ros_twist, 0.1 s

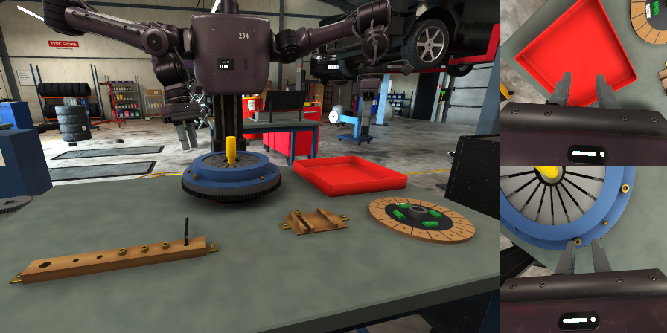R 352 -179 988, 16 16 -97, 72 -69 0, 24. L 432 346 1046, 0 0 -100, 77 -64 0, 37. Base. Camera 1073 -163 1135, -93 21 -29, 23 97 -1

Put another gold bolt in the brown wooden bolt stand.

right_twist: {linear: {x: -0.029, y: 0.009, z: -0.089}, angular: {x: -0.03, y: 0.04, z: 0.10}}
right_gripper: {position: 0.024}
left_twist: {linear: {x: 0.000, y: 0.000, z: 0.000}, angular: {x: 0.00, y: 0.00, z: 0.00}}
left_gripper: {position: 0.037}
cmd_vel: {linear: {x: 0.000, y: 0.000}, angular: {z: 0.00}}
